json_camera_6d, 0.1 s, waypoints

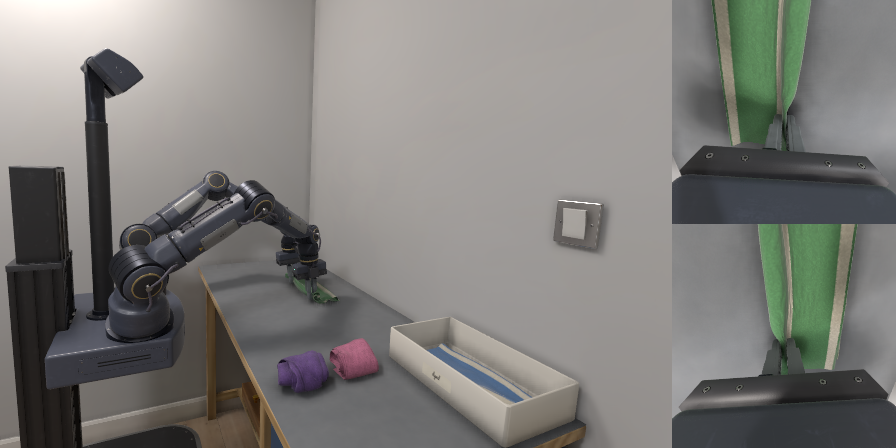R -86 254 1379, 6 98 19, 90 -14 42, 8. L -174 224 1555, 6 98 20, -90 14 -41, 6. Base. Camera 1231, 4 -99 -14
{"right": {"position": [-0.086, 0.254, 1.379], "rotation": [-0.441, -0.145, 0.886, 0.895, -0.141, 0.422], "gripper": 0.008}, "left": {"position": [-0.174, 0.224, 1.555], "rotation": [0.433, 0.149, -0.889, -0.899, 0.141, -0.415], "gripper": 0.006}, "base": [0.000, 0.000, 0.000]}

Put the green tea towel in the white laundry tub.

{"right": {"position": [-0.078, 0.232, 1.379], "rotation": [-0.435, -0.149, 0.888, 0.899, -0.129, 0.419], "gripper": 0.006}, "left": {"position": [-0.166, 0.202, 1.554], "rotation": [0.433, 0.151, -0.889, -0.899, 0.137, -0.415], "gripper": 0.000}, "base": [0.000, 0.000, 0.000]}
